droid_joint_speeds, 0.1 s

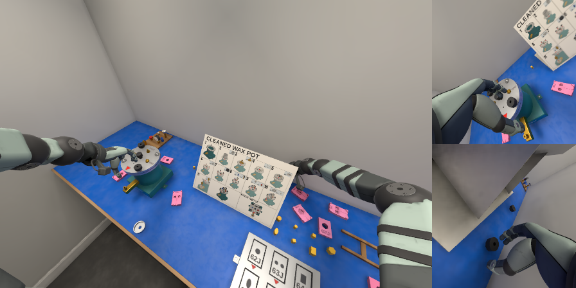R joints 96 41 45 66 12 -26 -109, 612 -278 849, 16 -9 -98, 47 88 -1, 44, tips 13 11 105, 20 67 105, 5 68 105, -8 34 56. L joints 169 19 -31 122 -16 -11 -40, 445 362 1079, 0 1 -100, -98 18 0, 64, tips 12 -1 105, 20 -78 105, 5 -78 106, -9 -34 55. Torso joints 761. Base. Camera 138 6 1501, 74 6 -67, 8 -100 0

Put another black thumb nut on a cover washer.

[-0.07, -0.14, 0.03, -0.11, -0.02, 0.02, 0.07, 0.46, 0.000, 0.000, 0.000, 0.000, 0.000, 0.000, 0.000, 0.000, 0.000, 0.000, 0.000, 0.000, 0.01, 0.00, 0.00, 0.01, 0.00, 0.00, 0.00, 0.20, 0.000, 0.000, 0.000, 0.000, 0.000, 0.000, 0.000, 0.000, 0.000, 0.000, 0.000, 0.000, 0.000, 0.000, 0.000, 0.00]
